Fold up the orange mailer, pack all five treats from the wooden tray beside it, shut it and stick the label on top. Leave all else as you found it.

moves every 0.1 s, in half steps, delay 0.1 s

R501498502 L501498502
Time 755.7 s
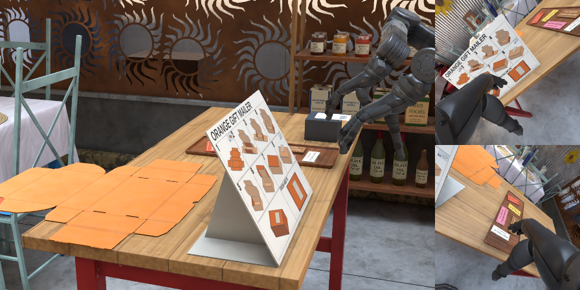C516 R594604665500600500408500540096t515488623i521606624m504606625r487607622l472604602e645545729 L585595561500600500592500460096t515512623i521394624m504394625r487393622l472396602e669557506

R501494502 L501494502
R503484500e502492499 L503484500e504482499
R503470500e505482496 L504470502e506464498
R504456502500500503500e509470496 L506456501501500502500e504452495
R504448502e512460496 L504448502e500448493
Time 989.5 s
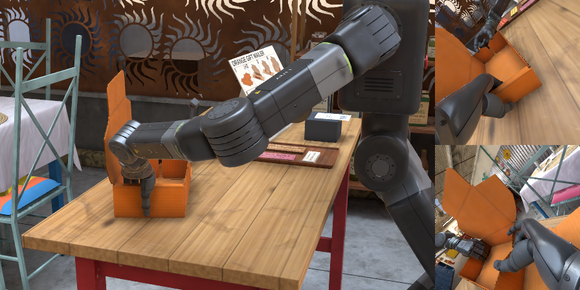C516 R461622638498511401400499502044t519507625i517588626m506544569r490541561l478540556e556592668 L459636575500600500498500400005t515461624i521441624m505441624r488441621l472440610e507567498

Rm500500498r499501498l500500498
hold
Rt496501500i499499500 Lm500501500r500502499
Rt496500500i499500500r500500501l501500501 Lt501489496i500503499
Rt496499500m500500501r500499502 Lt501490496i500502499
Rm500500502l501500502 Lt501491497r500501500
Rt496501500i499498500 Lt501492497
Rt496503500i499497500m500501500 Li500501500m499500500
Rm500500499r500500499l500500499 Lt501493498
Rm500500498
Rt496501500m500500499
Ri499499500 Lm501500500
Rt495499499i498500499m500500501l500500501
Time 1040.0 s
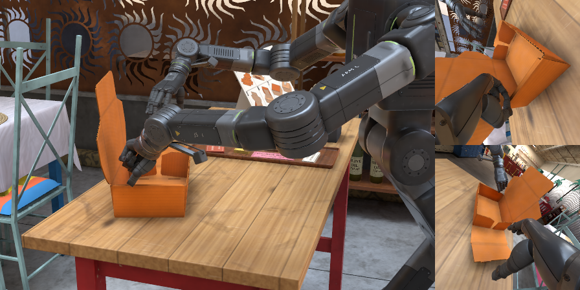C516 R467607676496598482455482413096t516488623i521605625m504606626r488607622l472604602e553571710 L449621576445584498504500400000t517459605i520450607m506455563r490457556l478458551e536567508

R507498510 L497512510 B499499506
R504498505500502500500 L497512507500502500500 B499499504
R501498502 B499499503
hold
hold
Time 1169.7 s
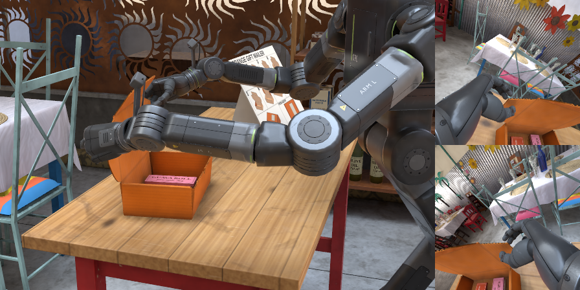C516 R454591656465542416409507541022t515528624i523565626m506565626r490540566l479539560e567585708 L440591565493542590599493510020t515470625i524436626m506436626r490460566l478461560e543574505

Rt500504500i500495500m500494500 Lt500495500i500507500m500506500
Rt500504500i500494500m500494500 Lt500495500i500507500m500506500
Rt500504500i500494500m500494500 Lt500495500i500507500m500506500
Rt500504500i500494500m500494500 Lt500495499i500506499m500506499
Rt500504500i500494500m500494500 Lt500495499m500506499
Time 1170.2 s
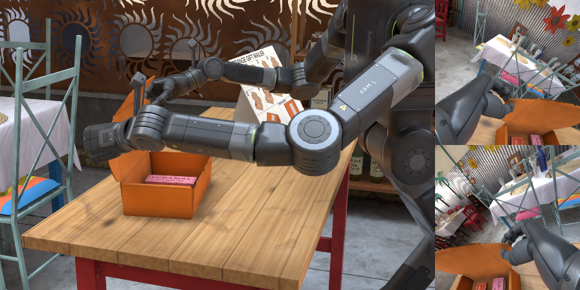C516 R454591656465542416409507541007t515534624i524556626m506556626r490540566l479539560e567585708 L439591565493542590599494510002t515463625i524446626m506445626r490460566l478461560e543574505

Rt500504500i500495499 Lt500498499m500502499
Rm500500499 Lt501493498i499503499m500503498r500500499l500499499
Rt500504499m500497498r500500499 Lt501489496i498505498m500504497r500500497l501500497
Rt501508497i499497499m499494497r500500497l500500498 Lt501487496i498506498m499505497l501499497
Rt501511496i498495498m499492497l501500497 Lt501488496r500500497
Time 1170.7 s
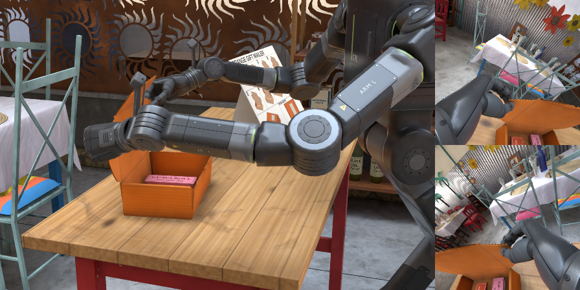C516 R454591656465542416409507541000t515537625i524552625m507553626r490540566l479539560e567585708 L440591565493542590599493510000t515462624i524448625m507446625r490460564l479461558e543574505

Rr500500497 Lr500500497l501499497
Rt501511496i499495498r500500497l501501497
Rr500500497 Lr500500497l500500498
Rr500500497l500500498 Lr500499497l500500498
R505498496500502500500r500500497l500500498 L505498496500496500500
R520498490502514499500 L519498496497484500500r500499498l500499498
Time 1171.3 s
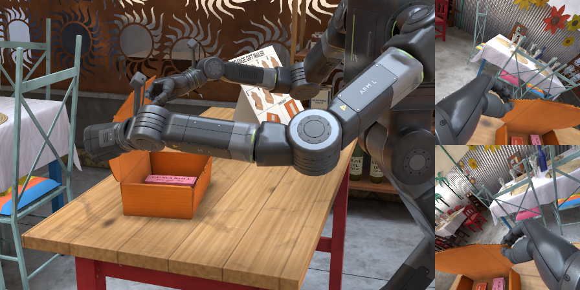C516 R454591655465542416409507541000t515538624i524551625m506552626r490540560l479540555e567585708 L440591565493542590599493510000t515461624i524449626m506446625r490460559l479460553e544574505

R535496484503528500500m500493496r500501497l500501498 L538498497497470500500
R544496478503536500500 L550496504498464501500e551518451
R541494475503536500500 L550496511500466503500m500506497r500499499l500499499e548536478
R536494469503536500500m499492496r499501499l500501499 L545496521500466500500e543556511
R532494462501540502500 L542496531500464500500e541572539
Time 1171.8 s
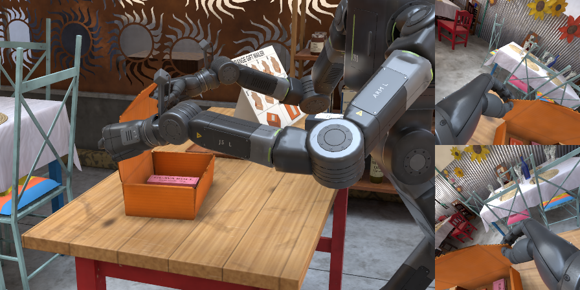C516 R461591653446545428422506562000t514539623i524551625m507553626r490541557l479541552e576599695 L447591564471544585593495535000t514460624i524448626m506445625r490459557l478459552e555580496

R531496455501540502500t503508498i498494498m499491496r500501499l500501499 L543496538500460503500t503492497i498508497m500507497r499499499e540580562
R529498452501540504500 L541498539499460506500
R527502448502540506500e519546377 L539502541500460507500t501491497m500504499
R522506449501540509500t501511497i498492497m499495498r500501499e520532389 L535506541501460509500
R522512449503538510500e523522406 L535512541502460513500e541560594
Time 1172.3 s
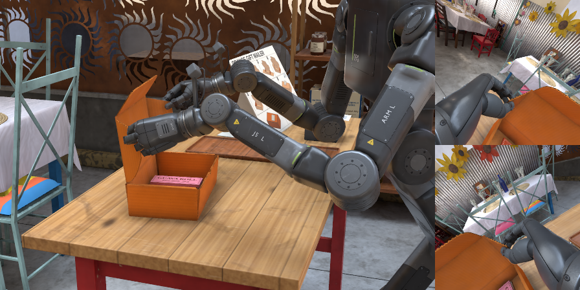C516 R467590644424543452447502585000t516537624i524552626m507550625r490542556l478542551e581611667 L456590571443543570577498564000t516462624i525447626m506449624r490458556l478458551e564598514

R524516451503536515500e526514424 L535516541502464516500t500488496m500501500e538544579
R526524454506528515500i499493497m499496498e529508452 L536522536499470516500e535532551
R529530459511522515500e530504480 L537530527495478516500e534522530
R532536469515512511500e528502512 L539536516491486514500e536518509
R534540478517504507500t498512495e525498534 L537540510487494512500e539516499
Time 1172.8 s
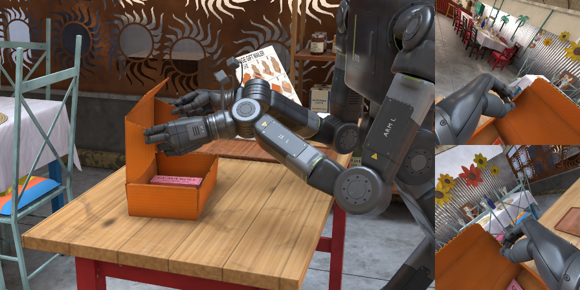C516 R474593636409534476472492596002t518537625i525555626m506552626r490543556l478542551e588613657 L465593577421533551557509582001t517463625i525445627m506448625r490458556l478458551e574606524

R533546484520500503500e518496549 L534546503483498510500t497487496m500501499e540514493
R529550489520500503500e512492553 L530550500481498509500m500503498e539512492
R526554491521500502500t496511496m500496498e513494542 L526554498481498509500
R522554494522500504500e519496526 L522554499481498509500
R521554495521504502500i496489496m500499499e520498510 L520556498480496510500
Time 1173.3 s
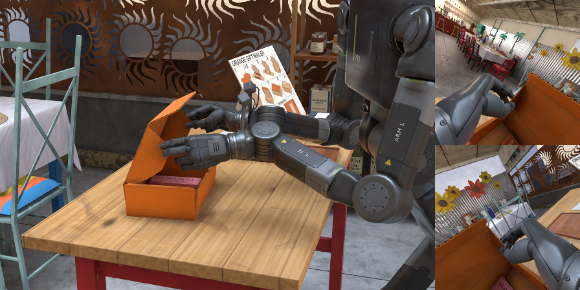C516 R483602635406532485477475594000t518537624i526556626m506549625r490543556l478542551e592612667 L473602575415531543551525582001t517464625i526444627m506451623r490458556l478458551e583609523

R519556496521504502500 L519554499480494510500
R512542496517504503500 L513540501485496506500
R503526498 L504522502
Rm500500501 L498508504
Rt497510497m500496499
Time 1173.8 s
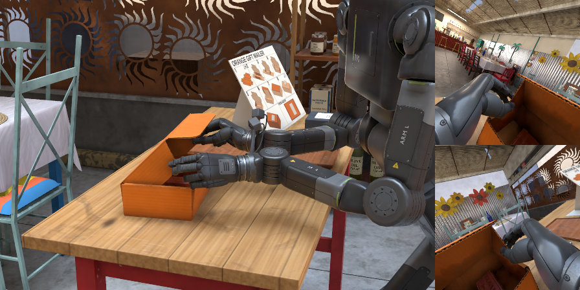C516 R486611635405529493482463591000t517537624i524556626m506549624r490543556l478542551e595612667 L477611574412529537546537581001t517464625i525444627m506452623r490458556l478458551e586610523

hold
Lt499491497i498508497
Lt500498499i499502499
L498502504t500501500i500499500m500499500
Lt500501500i500499500m500498500
Lt499502500i500498500m500497500
Lt499502500i500498500m500497500
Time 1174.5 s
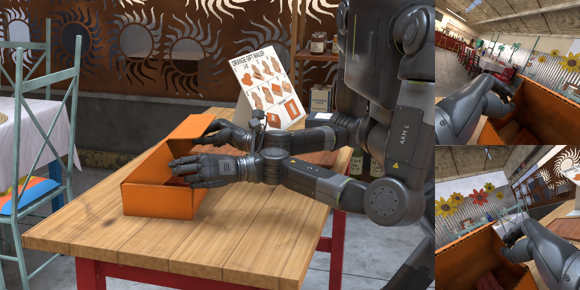C516 R486611635405530493481463591000t517537625i524555626m506548625r490543556l478542551e595612667 L477611574412530537546537581005t517466625i525442627m506450623r490458556l478458551e587610523

Lt499506499i501490500m500492501r500501502l500501501
Lt499509499i500491498m500486502r501503503l500500503
Rt496511496m500498498 Lt499513499i498485497m500481502r500501506l500501504
Lt499516500i497482497m500480502r500501504
Lt499516500i498484500m500481501r500500503l501502505
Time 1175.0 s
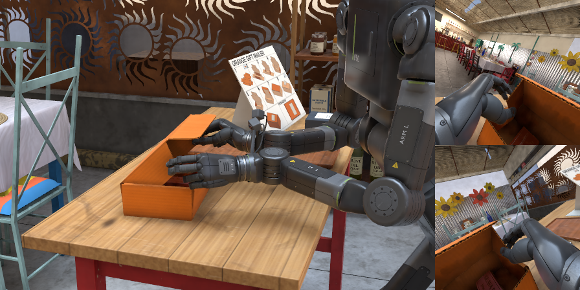C516 R486611635405530493481463591000t517537624i524555626m506548624r490543556l478542551e595612667 L477611575412530537547537580038t515480624i524424624m506429625r490460561l478459555e586610523

Lt500510500i500492501r500500502l501502503
Lr500500502l501501503
Lt500501500r500500502
Lr500500502
Lr500500502l500500501
hold
L500500500
